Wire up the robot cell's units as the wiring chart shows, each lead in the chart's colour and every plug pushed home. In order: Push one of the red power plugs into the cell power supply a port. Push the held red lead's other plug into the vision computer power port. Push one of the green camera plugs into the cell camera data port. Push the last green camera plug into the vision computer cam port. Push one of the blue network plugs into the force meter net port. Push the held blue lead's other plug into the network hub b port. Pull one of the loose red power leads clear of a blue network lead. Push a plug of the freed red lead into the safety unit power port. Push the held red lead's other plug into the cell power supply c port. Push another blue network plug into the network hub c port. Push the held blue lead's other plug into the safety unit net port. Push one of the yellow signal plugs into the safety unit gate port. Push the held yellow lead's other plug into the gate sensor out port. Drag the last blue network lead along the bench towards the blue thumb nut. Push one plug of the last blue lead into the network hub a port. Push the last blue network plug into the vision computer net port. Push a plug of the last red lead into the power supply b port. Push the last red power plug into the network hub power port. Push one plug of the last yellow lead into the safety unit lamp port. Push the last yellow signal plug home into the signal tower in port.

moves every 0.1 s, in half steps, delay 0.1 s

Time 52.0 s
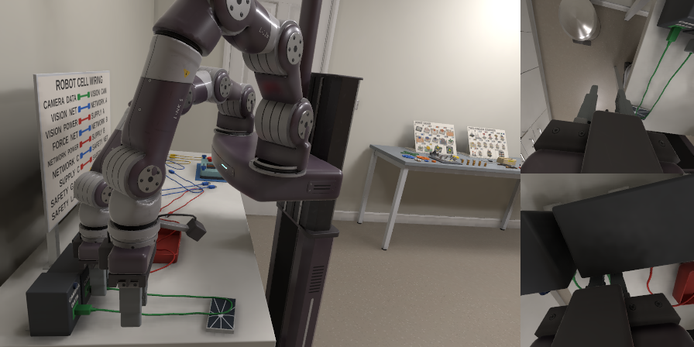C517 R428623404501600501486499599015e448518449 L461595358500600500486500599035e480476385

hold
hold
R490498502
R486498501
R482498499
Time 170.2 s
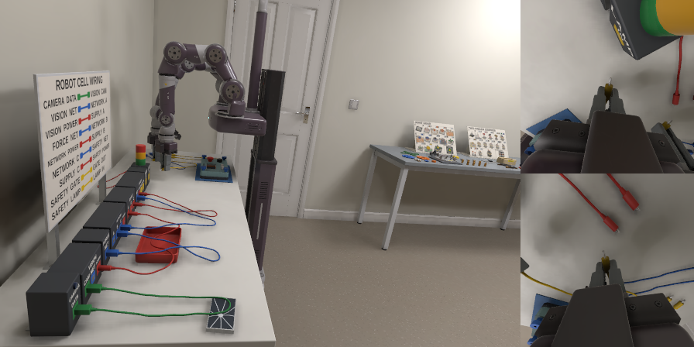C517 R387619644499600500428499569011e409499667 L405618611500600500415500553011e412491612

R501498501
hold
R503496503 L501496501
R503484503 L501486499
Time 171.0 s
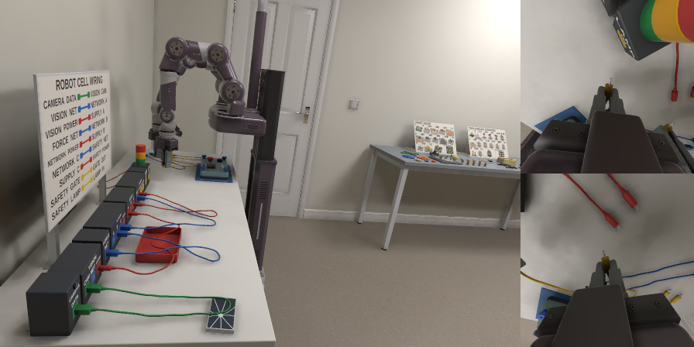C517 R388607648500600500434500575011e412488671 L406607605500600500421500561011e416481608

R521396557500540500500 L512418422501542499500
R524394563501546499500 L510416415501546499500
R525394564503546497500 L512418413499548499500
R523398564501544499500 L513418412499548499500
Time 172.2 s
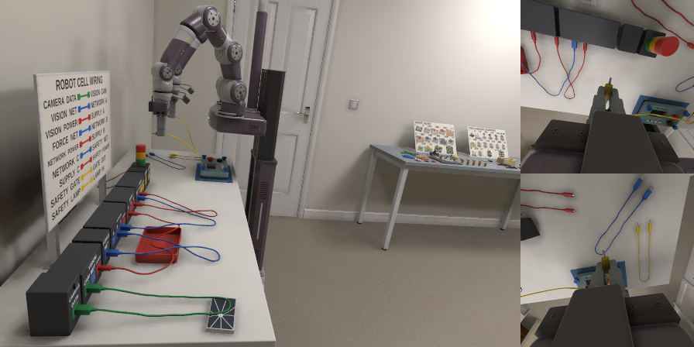C517 R396568670500600500486500599011e432456696 L412568563500600501485499599011e443457594

hold
L501498501499502501500
L501498501
R502500504 L501498501500500500500
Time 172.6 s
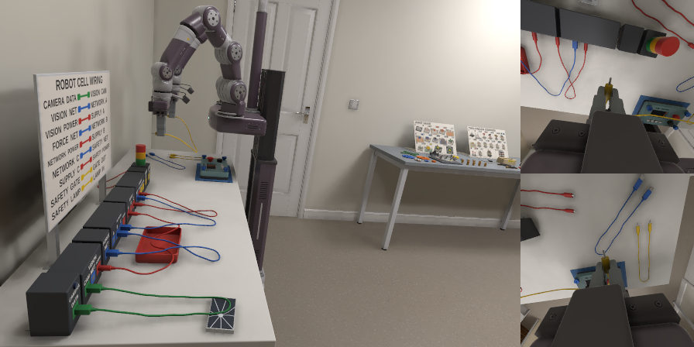C517 R396568670500600500486500599011e432456696 L412568563500600500486500599011e443457594

hold
hold
hold
hold
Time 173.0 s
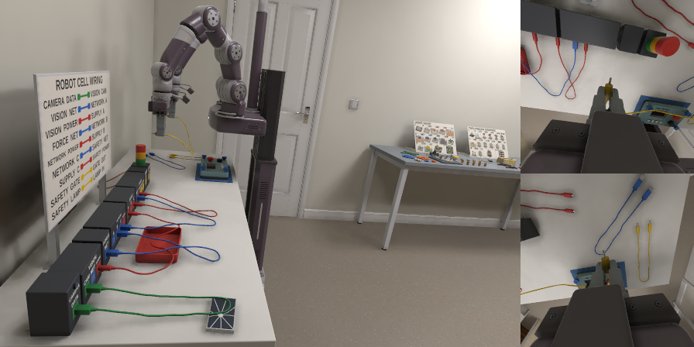C517 R396568670500600500486500599011e432456696 L412568563500600500486500599011e443457594

hold
hold
hold
hold
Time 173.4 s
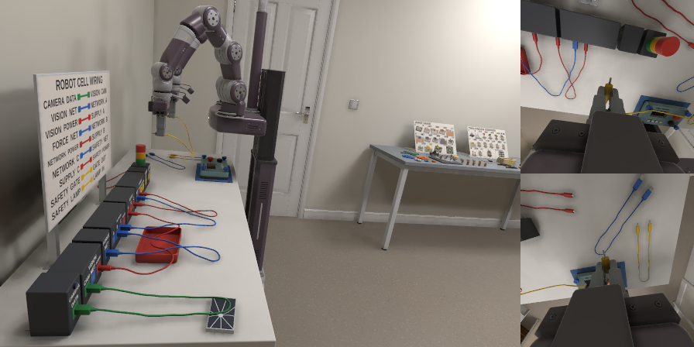C517 R396568670500600500486500599011e432456696 L412568563500600500486500599011e443457594

hold
hold
hold
B499506500
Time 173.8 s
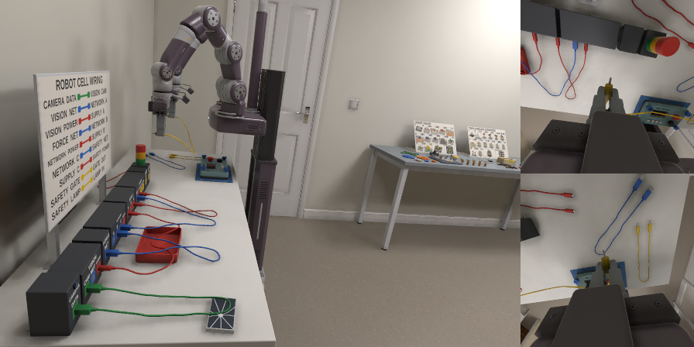C517 R396568670500600500486500599011e432456696 L412568563500600500486500599011e443457594

B497519500
L504498498 B494534499
B492545499
B491552500
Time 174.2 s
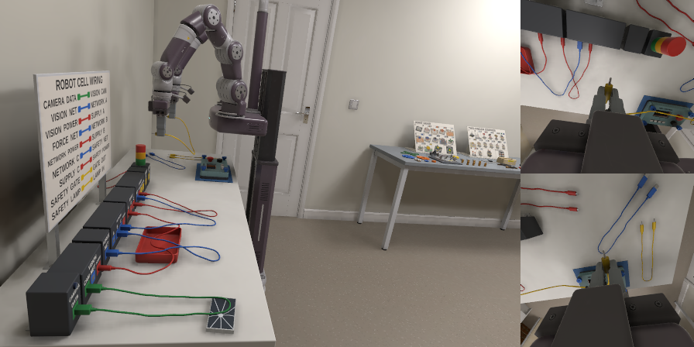C517 R399568662500600500486500599011e436456684 L414567555500600500486500599011e447457582

B491554500
B491549499
B493539499
B495526500
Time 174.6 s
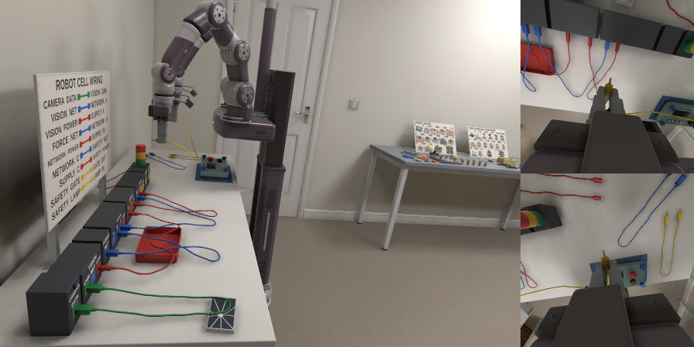C517 R407568639500600501486499599011e443456664 L422568532500600501486499599011e454457562

B498512500
hold
hold
hold
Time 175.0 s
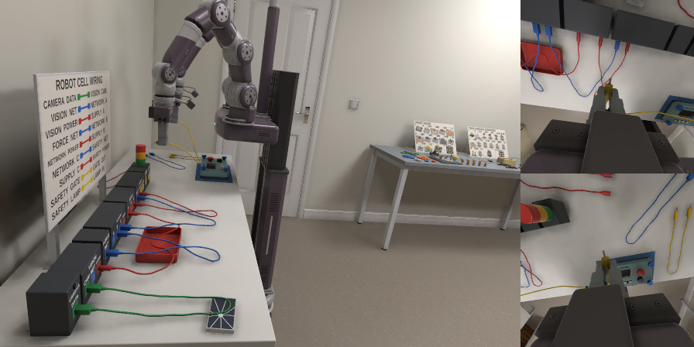C517 R408568636500600500486500599011e444456661 L423568529500600500486500599011e455457559

hold
hold
hold
hold
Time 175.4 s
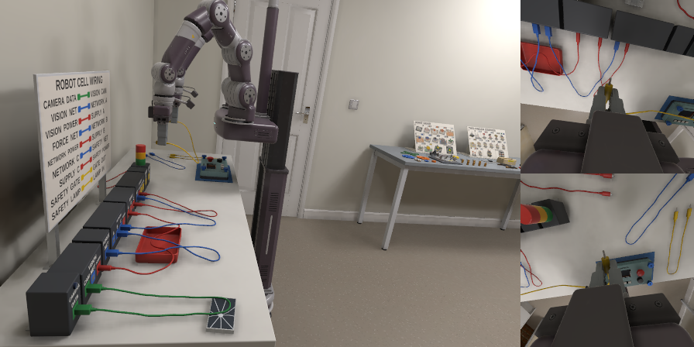C517 R408568635500600500486500599011e443456661 L423568528500600500486500599011e455457559

hold
hold
hold
hold
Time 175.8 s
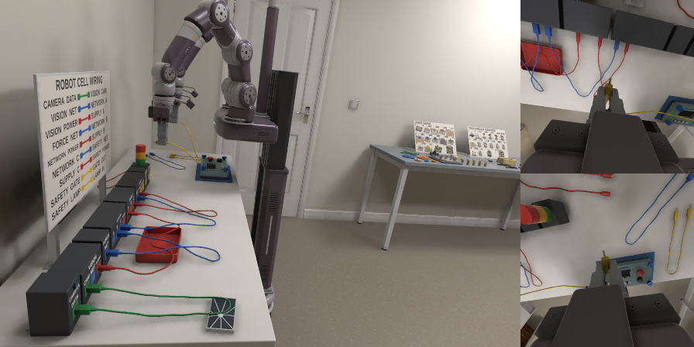C517 R408568635500600500486500599011e443456661 L423568528500600500486500599011e455457559

R504510490 L499514510
R507524474 L495534523
R509544451 L490560537
R510562433 L488582549
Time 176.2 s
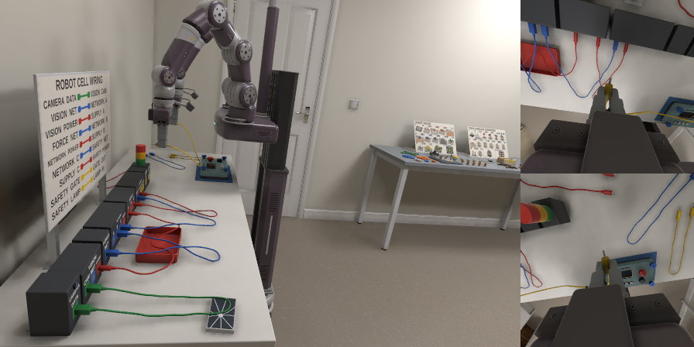C517 R409573629500600501486499599011e441460655 L422575533500600500486500599011e450460558

R512574422 L484596556
R515576416 L483602560
R516576414 L483602560
R516578417 L484598559499500501500
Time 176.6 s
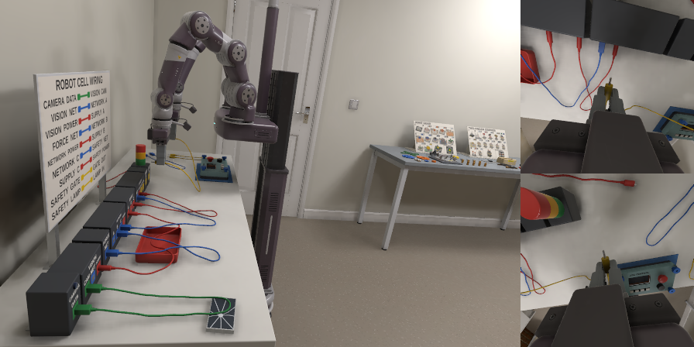C517 R411588614500600502486498599011e435473639 L418595543501600500486500599011e436474557

R516576420494500500500 L485590549
R515568427 L483578536
R513550444 L482564519
R508530464 L483550506
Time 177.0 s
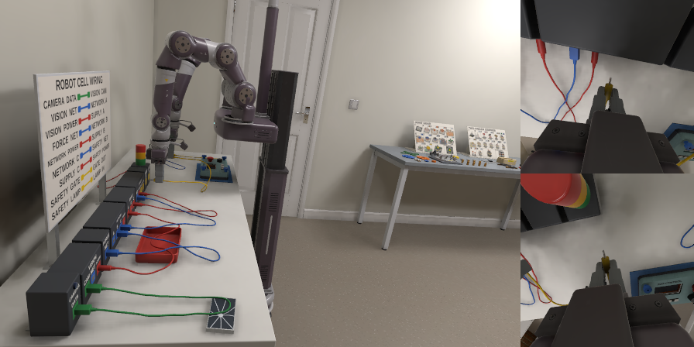C517 R414604597500600501486499599011e434487626 L414614552501600500486500599011e425490558

R505514483 L487534502
L490520502
hold
hold
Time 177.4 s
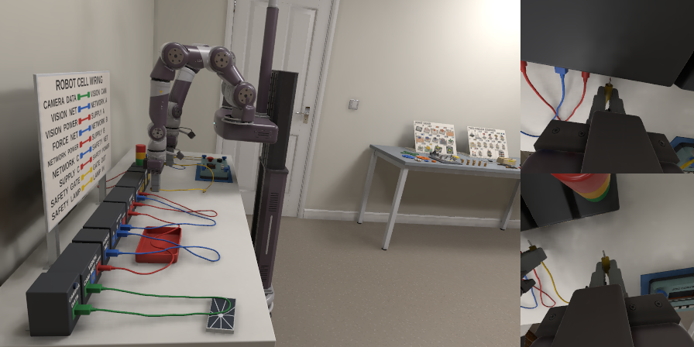C517 R415607594500600500486500599011e434489625 L411621552500600500486500599011e422495558

hold
hold
hold
hold
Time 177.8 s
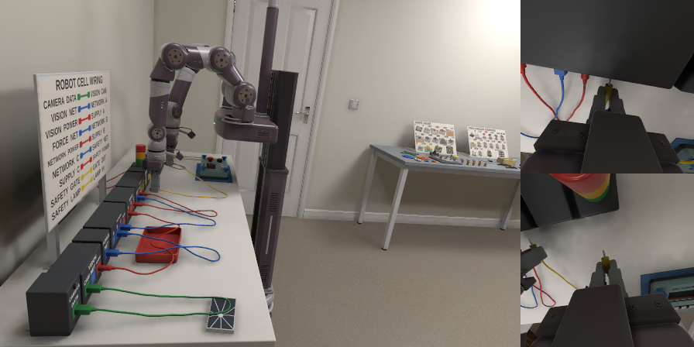C517 R415607594500600500486500599011e434489625 L411621552500600500486500599011e423495558

L502498504
hold
hold
hold
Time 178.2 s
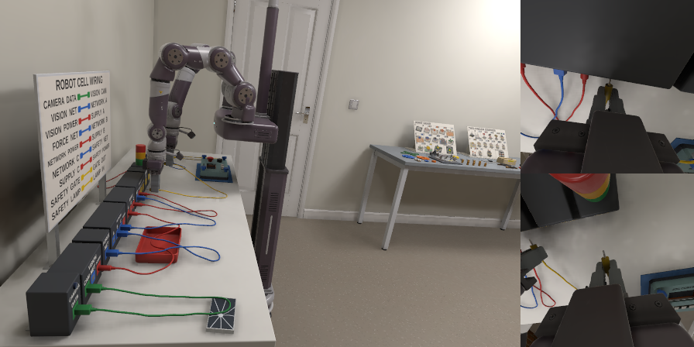C517 R415607594500600500486500599011e434489625 L411621552500600500486500599011e422495558

L499500501
L494500500
L490500496
L488502495
L487502496500500503500
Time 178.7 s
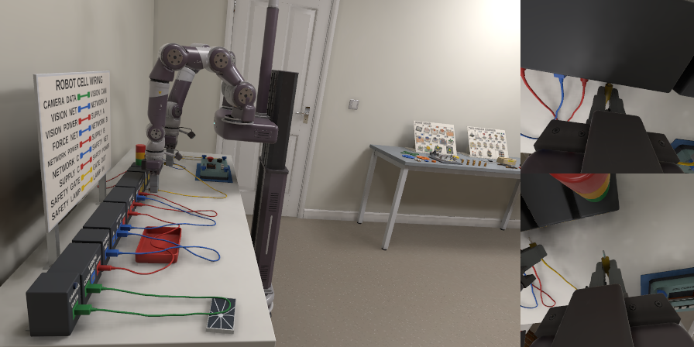C517 R415607594500600500486500599011e434489625 L409622551501600500486500599011e422496558

L487500499
L487498499
L487498499
L492498500
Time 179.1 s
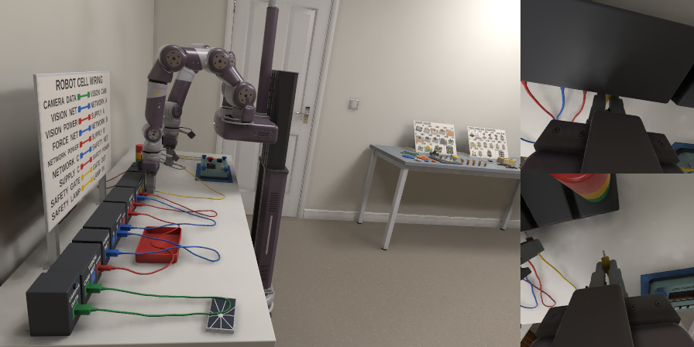C517 R415606594500600500486500599011e434489625 L406622550500600500486500599011e421497557

L489498500
L492498500
hold
hold
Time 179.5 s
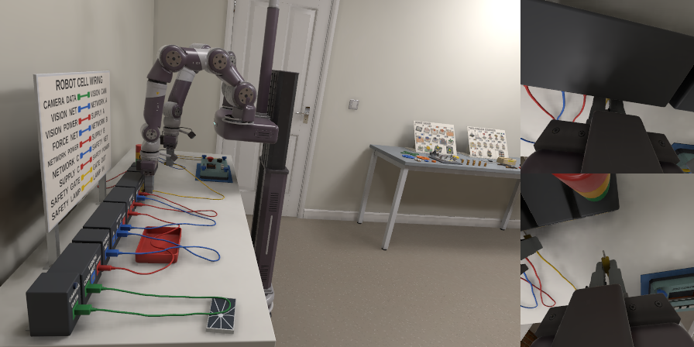C517 R415607594500600500486500599011e434490625 L405622550500600500486500599011e421497558

hold
L493500502
L489498500
L482498499
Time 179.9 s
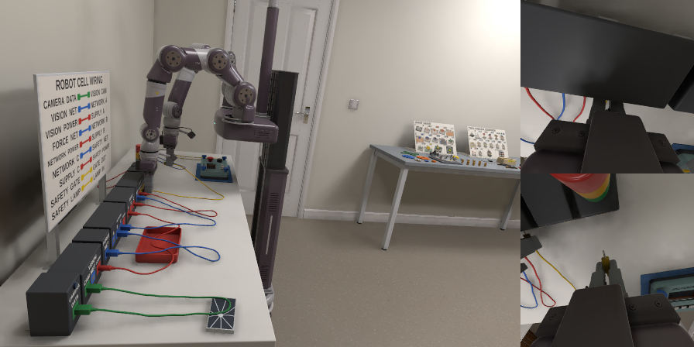C517 R415606594500600500486500599011e434489625 L405622550500600500486500599011e421497558

L476500500499502501500
L474500498
L479500500
L483500501
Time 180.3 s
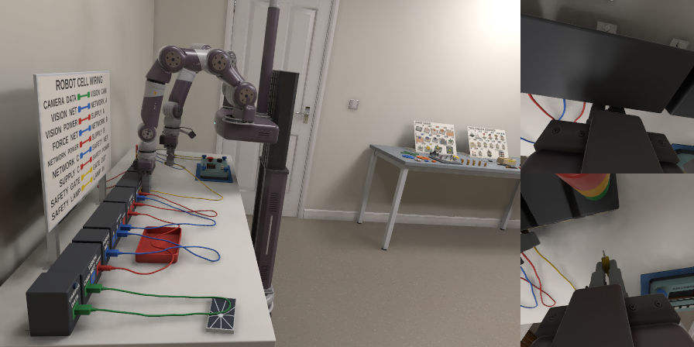C517 R415606594500600500486500599011e434490625 L403622550501600500486500599011e420498558

L489500500
L496500502
L501500501
L503500503
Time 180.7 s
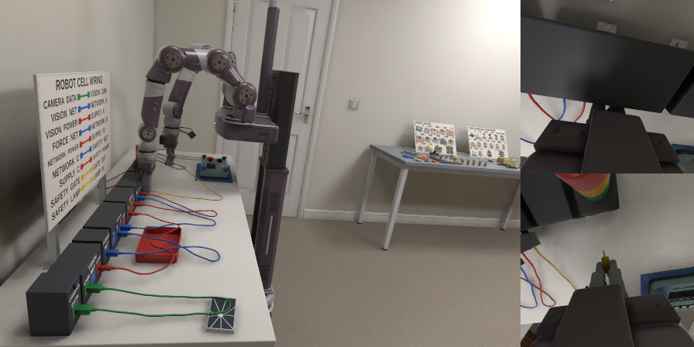C517 R415606594500600500486500599011e434490625 L403622550500600500486500599011e420497558

hold
hold
L500498503
L497498503500500500511
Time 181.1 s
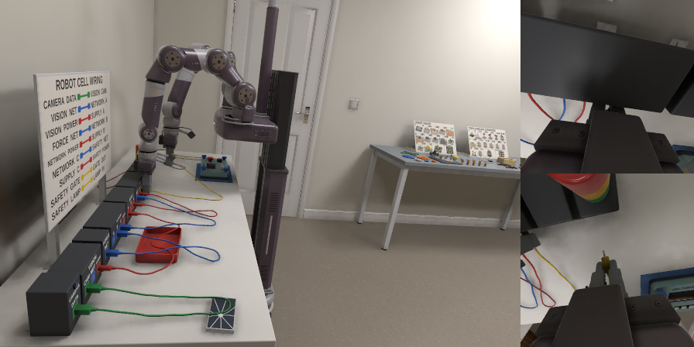C517 R415607594500600500486500599011e434489625 L403622550500600500486500599011e420497558

hold
hold
hold
R501498499
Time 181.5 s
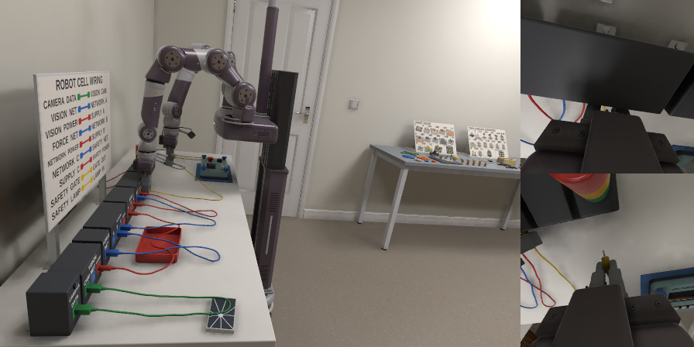C517 R415607594500600500486500599011e434489625 L403622550500600500486500599022e420497558

R498502487 L503486503
R496506472 L504470501
R492514452 L511452497
R487522434 L524440489500500500504
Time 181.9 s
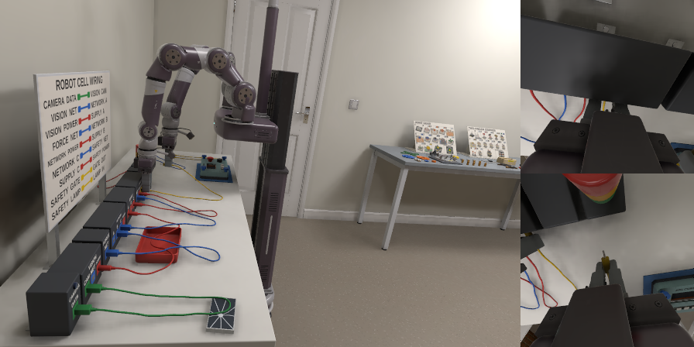C517 R414608589500600500486500599011e434494622 L403618550499600500486500599022e422492558

R485532440 L547438475
R483536457 L571444462501500499504
R482538478 L586450454
R484536494 L593454452499500499504
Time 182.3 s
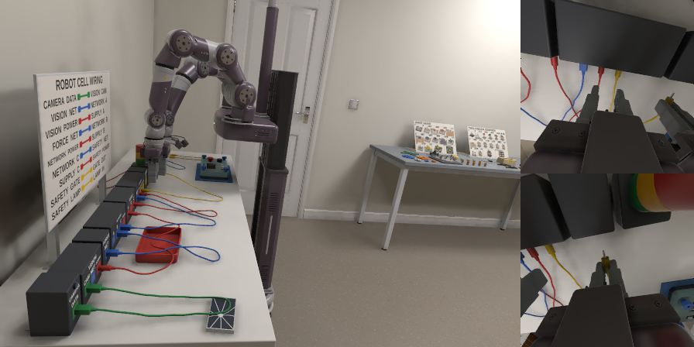C517 R410615577500600500486500599011e432506616 L415605543499600500487500599030e434480553

R489528500 L591456454
R492518503 L583460457
L564468466
L543480480
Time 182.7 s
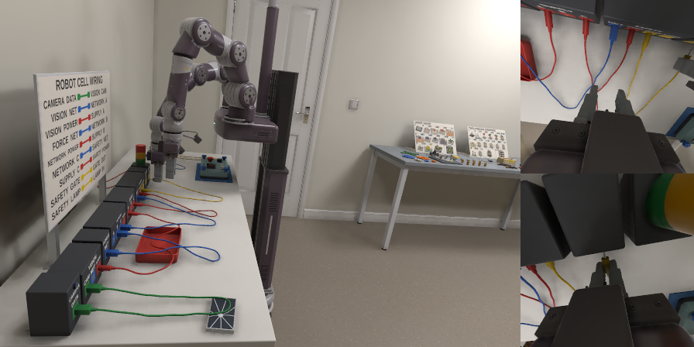C517 R408621577500600500486500599011e431510616 L433597533499600500486500599034e448472548

L522490491
hold
hold
R501498501
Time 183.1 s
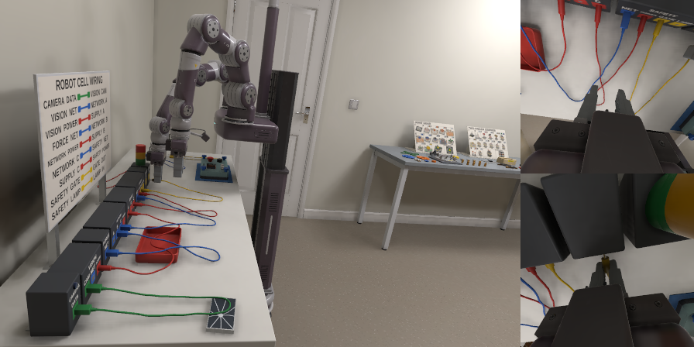C517 R407621577500600500486500599011e431510616 L437595531500600500487500599034e450471547

hold
hold
R499502501
R496506502501500499500
